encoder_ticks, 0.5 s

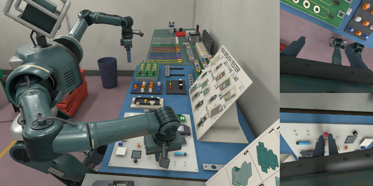R joints 97 67 -100 83 -70 83 -82, 478 -382 32, -3 29 -96, -99 -11 0, 11. L joints -26 117 34 112 114 -86 35, 388 343 146, 0 0 -100, 0 -100 0, 110. Torso joints 269. Base. Camera 404 -881 567, 3 87 -49, 100 -6 -5
3146,2805,906,2991,1249,2994,1117,11,1750,3380,2439,3323,3349,1072,2448,110,269,0,0,2048

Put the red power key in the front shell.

3131,2801,903,3006,1243,2971,1131,11,1750,3380,2439,3323,3349,1072,2448,110,269,0,0,2048
